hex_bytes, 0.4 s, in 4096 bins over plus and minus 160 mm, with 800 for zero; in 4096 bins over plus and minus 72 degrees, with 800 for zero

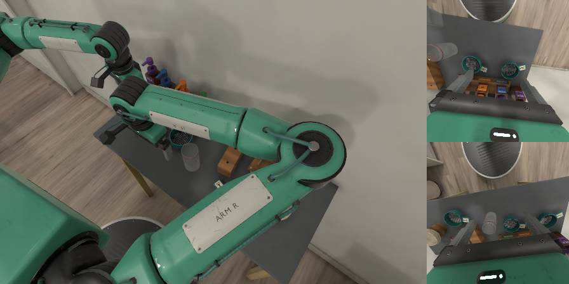R -175 614 350, 0 100 0, -81 0 59, 110. L -255 611 530, 0 100 1, -77 0 64, 110. Base. Camera 1617, 0 86 51, 100 0 0

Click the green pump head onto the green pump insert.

7FC7FC80280080080000780180A813801806800000800800800
